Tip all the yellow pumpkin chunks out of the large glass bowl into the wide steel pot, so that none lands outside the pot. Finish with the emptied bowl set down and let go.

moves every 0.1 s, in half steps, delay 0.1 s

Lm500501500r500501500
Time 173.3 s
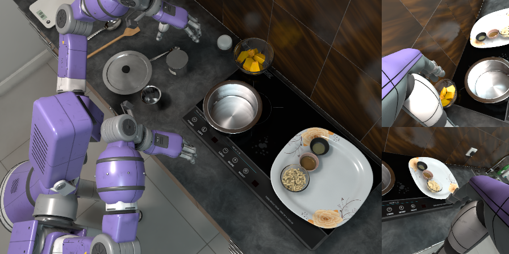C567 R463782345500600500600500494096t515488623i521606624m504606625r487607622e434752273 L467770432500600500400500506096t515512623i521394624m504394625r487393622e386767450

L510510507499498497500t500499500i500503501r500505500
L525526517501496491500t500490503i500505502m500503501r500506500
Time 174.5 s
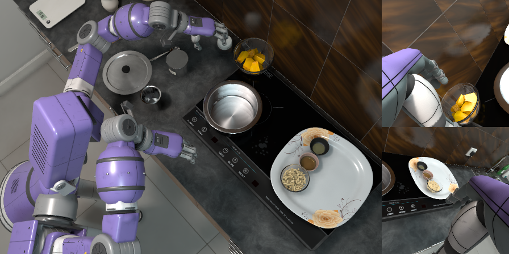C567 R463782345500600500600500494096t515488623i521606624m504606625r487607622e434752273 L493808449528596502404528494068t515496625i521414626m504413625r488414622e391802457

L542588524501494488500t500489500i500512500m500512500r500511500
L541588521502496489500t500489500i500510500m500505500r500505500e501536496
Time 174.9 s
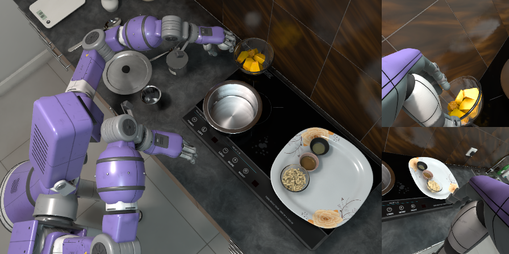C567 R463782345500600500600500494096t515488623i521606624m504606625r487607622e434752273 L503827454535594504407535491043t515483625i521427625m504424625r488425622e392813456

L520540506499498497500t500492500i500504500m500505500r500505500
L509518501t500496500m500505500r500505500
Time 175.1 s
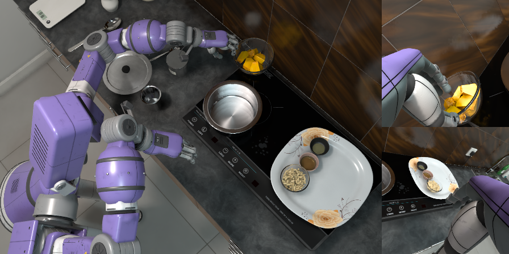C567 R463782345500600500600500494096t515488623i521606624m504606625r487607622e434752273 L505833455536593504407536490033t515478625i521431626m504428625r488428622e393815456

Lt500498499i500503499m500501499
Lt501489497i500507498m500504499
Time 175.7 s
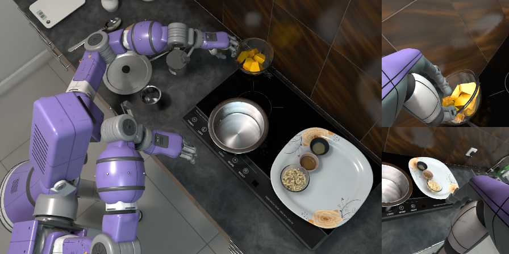C567 R463782345500600500600500494096t515488623i521606624m504606625r487607622e434752273 L506834455537593504408537490018t515468623i521437625m504433625r488432622e393815456

L527560518
L530570513501498498500
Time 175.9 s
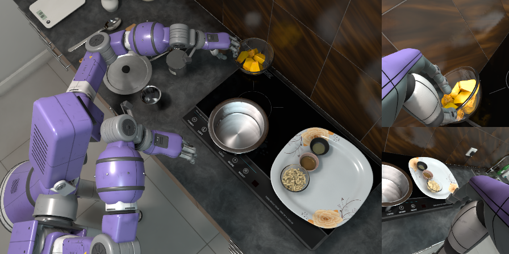C567 R463782345500600500600500494096t515488623i521606624m504606625r487607622e434752273 L508839457537593504408537489025t515473624i521433625m504433626r488432622e394816455

L527566506
L521554502
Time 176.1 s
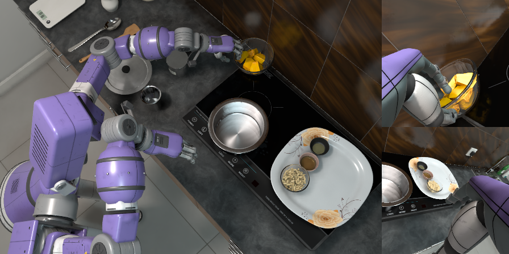C567 R463782345500600500600500494096t515488623i521606624m504606625r487607622e434752273 L511847458537593505408537489026t515474624i521433625m504433626r488432622e397821454

L514538500
L509520501500500500500
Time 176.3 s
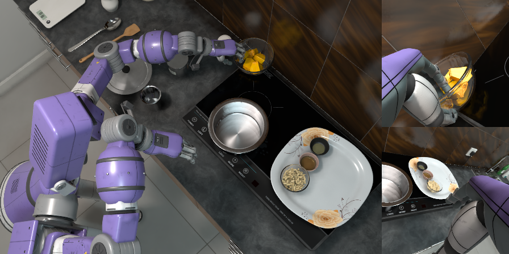C567 R463782345500600500600500494096t515488623i521606624m504606625r487607622e434752273 L513852458537593505408537489026t515474624i521433625m504433626r488432622e399825452

hold
hold
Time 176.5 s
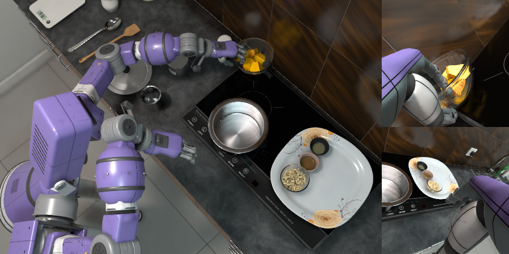C567 R463782345500600500600500494096t515488623i521606624m504606625r487607622e434752273 L514853458537593505408537489026t515474624i521433625m504433626r488432622e400827451

Lt500497500i500503500m500504499r500503500
Lt500496500i500505500m500506499r500505500
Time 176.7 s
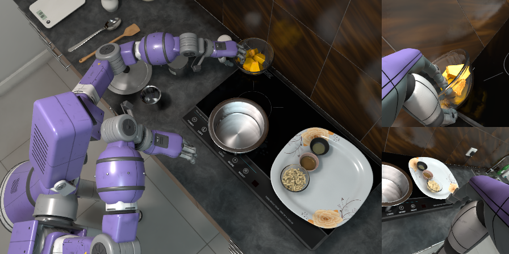C567 R463782345500600500600500494096t515488623i521606624m504606625r487607622e434752273 L514853458537593505408537489026t515474624i521433625m504433626r488432622e400827451

Lt500496500m500505500r500505500
Lt500496500i500505500m500504500r500505500
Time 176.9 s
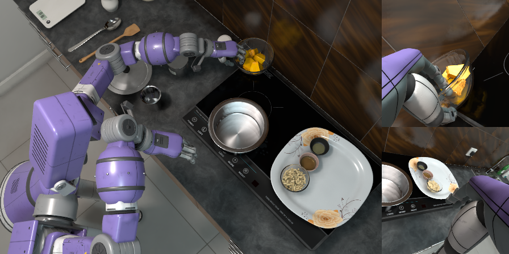C567 R463782345500600500600500494096t515488623i521606624m504606625r487607622e434752273 L514853458537593505408537489019t515471624i521437625m504437625r488436622e400827451

Li500505500m500504500r500505500
Lt500497500i500505500m500505500r500505500
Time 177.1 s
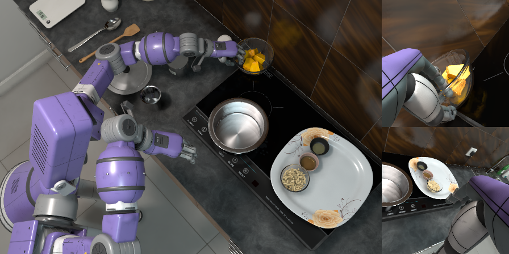C567 R463782345500600500600500494096t515488623i521606624m504606625r487607622e434752273 L514853458537593505408537489014t515469624i521439625m504439625r488439622e400827451

Lt500497500i500505500m500505500r500505500
Lt500496500i500505500m500505500r500505500
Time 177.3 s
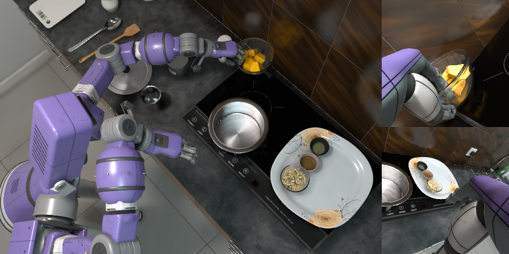C567 R463782345500600500600500494096t515488623i521606624m504606625r487607622e434752273 L514853458537593505408537489010t515467624i521442625m504442625r488442622e400827451

Lt500496500i500505500m500505500r500505500
Lt500496500i500505500m500505500r500500499
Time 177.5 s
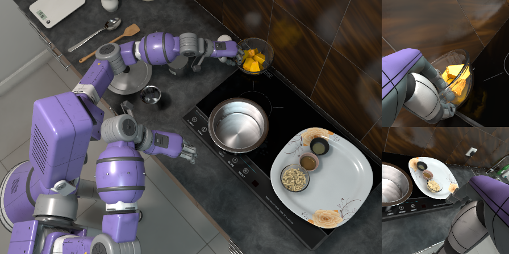C567 R463782345500600500600500494096t515488623i521606624m504606625r487607622e434752273 L514853458537593505408537489004t515465624i521445626m504445625r487444622e400827451

Lt500498500i500501499
Lt501488496i499508496m500502498r500503499
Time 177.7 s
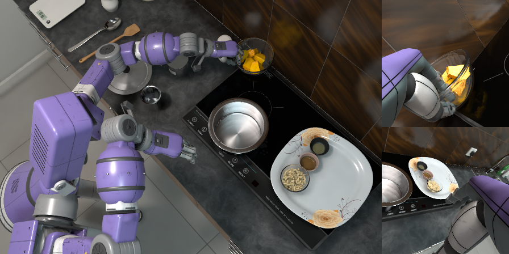C567 R463782345500600500600500494096t515488623i521606624m504606625r487607622e434752273 L514853458537593505408537489002t515464624i521446626m504448626r487444622e400827451

Lt503475489i499515493m500506496r500503499
Lt504467483i499520490m501509494r501505498
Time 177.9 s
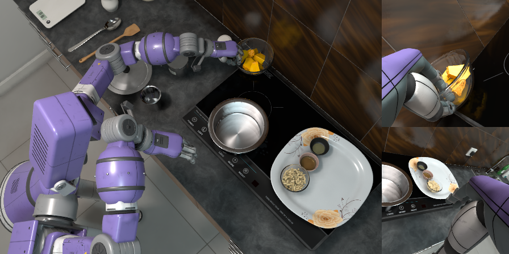C567 R463782345500600500600500494096t515488623i521606624m504606625r487607622e434752273 L514853458537593505408537489000t515462624i521447625m504448625r487444622e400827451

L498498499t504469484r501506498
L497492501500500493500i498521490r501505498
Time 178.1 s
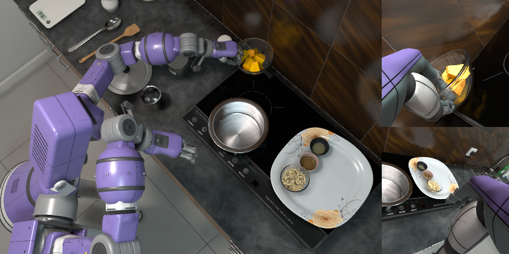C567 R463782345500600500600500494096t515488623i521606624m504606625r487607622e434752273 L514853458537593505408537489000t515461623i520447625m505448624r488445621e400827451

L499484502501500484500
L497474501503500478500r501505498
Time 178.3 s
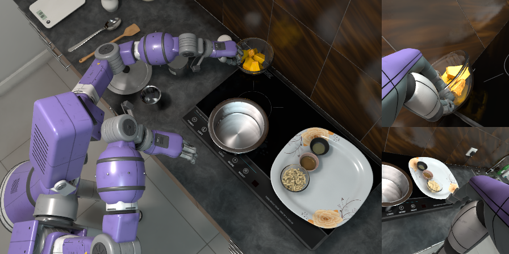C567 R463782345500600500600500494096t515488623i521606624m504606625r487607622e434752273 L514853458540591505409540489000t516461623i520447625m505448624r488445622e399827451

L496466499502500475500
L496456499502500482500
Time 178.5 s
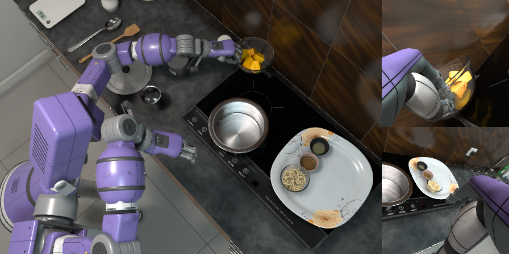C567 R463782345500600500600500494096t515488623i521606624m504606625r487607622e434752273 L514850458547588506413548489000t516461623i521447626m505449624r488445622e396827452

L498450499
L500466500
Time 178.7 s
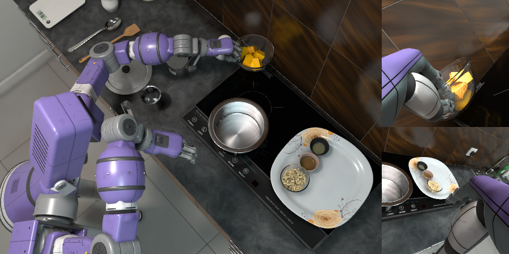C567 R463782345500600500600500494096t515488623i521606624m504606625r487607622e434752273 L514845458552585506415552490000t516461623i521447626m505449624r488445622e394827452

hold
L500492500
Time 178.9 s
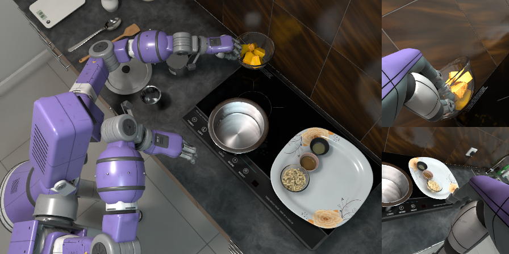C567 R463782345500600500600500494096t515488623i521606624m504606625r487607622e434752273 L514843458551586506415552490000t516461623i521447626m505449624r488445622e394825453

L498492499501500496500
L498494499
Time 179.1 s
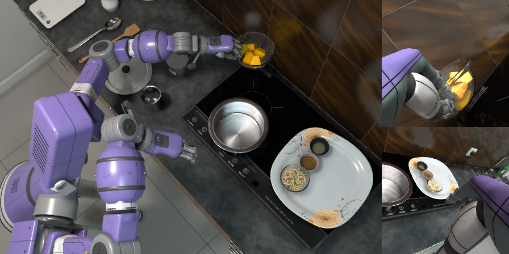C567 R463782345500600500600500494096t515488623i521606624m504606625r487607622e434752273 L514843458551586506415552490000t516461623i521447626m505449624r488445622e394825453

hold
Lt502470485m499508497r500505497
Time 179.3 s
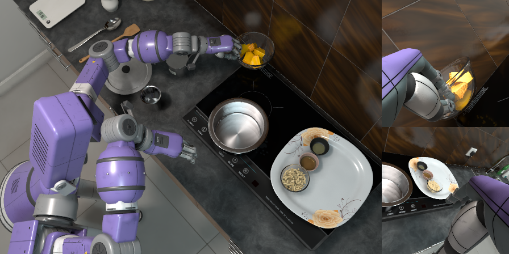C567 R463782345500600500600500494096t515488623i521606624m504606625r487607622e434752273 L514843458552585506415552490000t516461623i521447626m505449624r488445622e394825453

hold
hold
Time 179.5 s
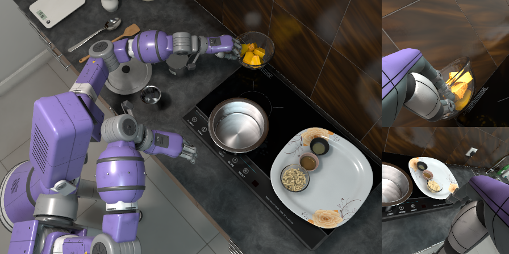C567 R463782345500600500600500494096t515488623i521606624m504606625r487607622e434752273 L514843458552585506415552490000t516461623i521447626m504449625r488445621e394825453

hold
hold
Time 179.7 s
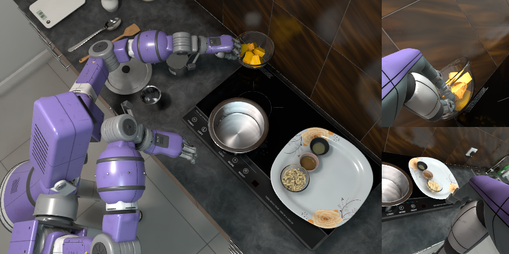C567 R463782345500600500600500494096t515488623i521606624m504606625r487607622e434752273 L514843458552585506415552490000t516461623i521447626m503449625r487446621e394825453

hold
hold
